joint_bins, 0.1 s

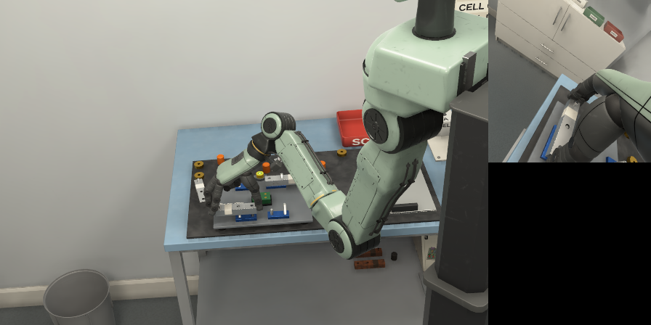R joints 16 14 105 35 -98 -48, 584 -8 74, -2 5 -100, 70 71 2, 106, tips 20 -6 149, 31 120 151, 8 118 150, -13 51 67. Torso joints 639. Base. Camera -502 911 1222, 61 -54 -58, -70 -71 -8

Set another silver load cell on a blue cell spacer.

128 127 126 128 130 127 202 128 128 128 128 128 128 128 128 128 128 128 128 128 128 128 128
